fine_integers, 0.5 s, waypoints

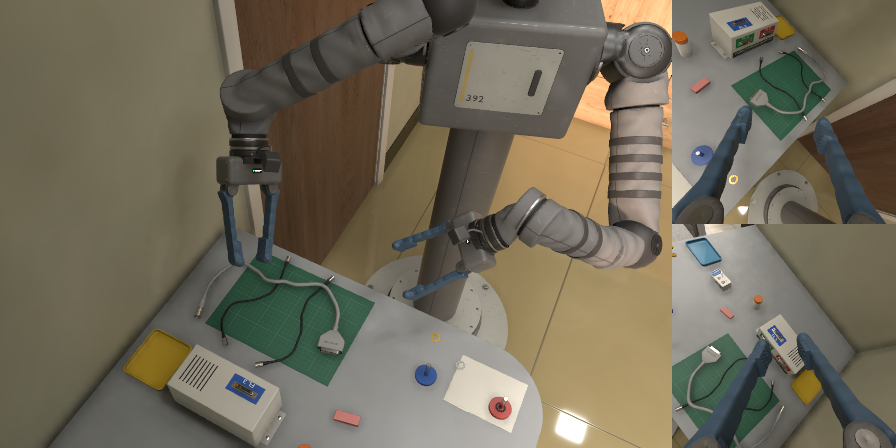R 550 -416 338, 70 10 -71, 55 -71 44, 35. L 460 -151 221, 8 -75 -66, -93 -30 22, 82. Camera 1095 -202 1154, -61 -8 -79, -14 99 1
55030,-41636,33800,25109,10776,10904,3456,46022,-15090,22099,19999,-13178,6973,8216

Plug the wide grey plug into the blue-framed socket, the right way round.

53120,-44647,27460,22009,16420,4286,3456,51897,-27380,5172,24919,-10852,9136,8216
